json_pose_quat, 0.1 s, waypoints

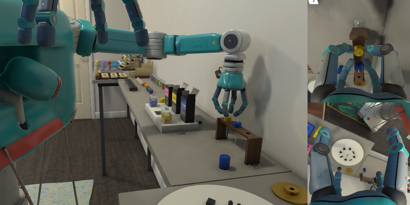R 295 -141 324, 0 0 -100, 0 100 0, 126, tips 0 -73 123, 72 0 123, 0 72 123, -72 0 123. L 548 334 103, -1 0 -100, 41 91 -1, 31, tips 0 23 121, 21 0 121, 0 -22 121, -21 0 121. Base. Camera 424 -423 321, -14 96 -25, 99 15 1
{"right": {"position": [0.295, -0.141, 0.324], "rotation": [0.001, 0.000, -1.000, -0.001], "gripper": 0.126, "thumb": [0.000, -0.073, 0.123], "index": [0.072, 0.000, 0.123], "middle": [0.000, 0.072, 0.123], "ring": [-0.072, 0.000, 0.123]}, "left": {"position": [0.548, 0.334, 0.103], "rotation": [0.005, -0.209, -0.978, 0.002], "gripper": 0.031, "thumb": [0.000, 0.023, 0.121], "index": [0.021, 0.000, 0.121], "middle": [0.000, -0.022, 0.121], "ring": [-0.021, 0.000, 0.121]}, "base": [0.000, 0.000, 0.000]}

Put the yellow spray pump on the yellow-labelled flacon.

{"right": {"rotation": [0.001, 0.000, -1.000, 0.000]}, "left": {"position": [0.548, 0.335, 0.092], "rotation": [0.002, -0.209, -0.978, 0.008], "gripper": 0.022, "thumb": [0.000, 0.017, 0.119], "index": [0.012, 0.000, 0.118], "middle": [0.000, -0.014, 0.118], "ring": [-0.013, 0.000, 0.118]}}
